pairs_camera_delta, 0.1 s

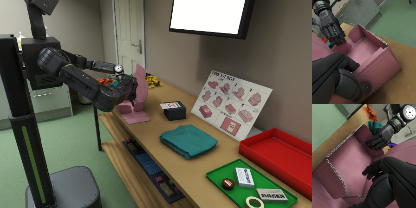R -153 -8 1401, 21 85 48, -30 -41 86, 65, tips 13 1 104, 18 78 105, 3 78 105, -11 78 102, -23 77 91. L -245 -56 1603, 3 95 32, -37 -28 89, 3, tips 13 -33 102, 17 -48 105, 7 -49 104, -10 -50 101, -23 -50 91. Base. Camera 1379, 0 -92 -40

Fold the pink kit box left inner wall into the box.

R: position x=-3 y=-17 z=-16 rotation rx=+0.2 ry=-0.7 rz=+6.6 grip=+1 thumb thumb_x=+0 thumb_y=+0 thumb_z=+0 index index_x=+0 index_y=+0 index_z=+0 middle middle_x=+0 middle_y=+0 middle_z=+0 ring ring_x=+0 ring_y=+0 ring_z=+0 little little_x=+0 little_y=+2 little_z=-1 | L: position x=-4 y=+3 z=+0 rotation rx=+0.0 ry=-1.6 rz=-0.6 grip=-2 thumb thumb_x=+4 thumb_y=-32 thumb_z=-20 index index_x=-1 index_y=+24 index_z=-13 middle middle_x=-3 middle_y=+13 middle_z=-7 ring ring_x=+0 ring_y=+4 ring_z=-1 little little_x=+1 little_y=+1 little_z=+0 | base forward=+0 left=+0 turn_left=+0.0
